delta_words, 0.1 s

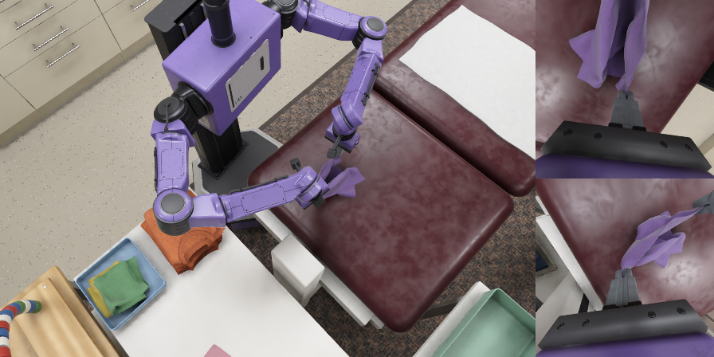R 103 1155 432, 19 97 18, 79 -26 56, 3. L 189 1172 600, 1 100 -1, -79 1 62, 2. Base. Camera 2024, -3 92 40, 100 4 0

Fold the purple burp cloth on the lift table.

R left 2 up 40 away 17 tipaway 2 cw 11 tipleft 2 open 3 L right 14 up 44 away 12 tipnear 1 cw 2 tipright 1 close 2 B500500500
